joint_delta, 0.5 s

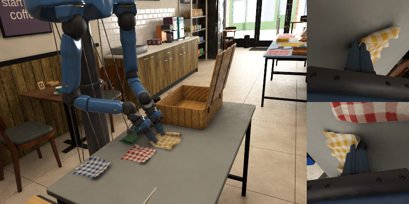R joints -20 -20 104 -2 -50 -72, 406 -103 821, 53 17 -83, -84 0 -54, 3. L joints -43 -11 96 -16 -55 -44, 405 -18 821, 53 -18 -83, 84 1 54, 4. Torso joints 767. Base. Camera 996 -1052 1451, -49 80 -34, 87 49 -7

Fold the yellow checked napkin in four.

R503503503507487495498 L503502504509489491501
